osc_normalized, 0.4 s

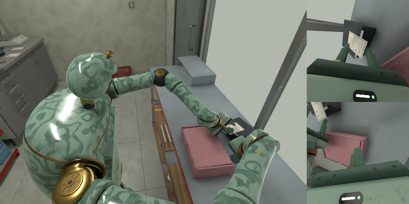R 624 -134 138, 9 41 -91, 24 -89 -38, 0. L 723 67 92, 76 17 -63, -61 -13 -78, 50. Base. Camera 265 -480 722, 11 80 -59, 99 -16 -4

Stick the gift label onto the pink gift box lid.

[0.000, 0.000, 0.000, 0.000, 0.000, 0.000, 1.00, -0.003, -0.003, 0.001, 0.000, 0.000, 0.000, 0.86, 0.000, 0.000, 0.000]
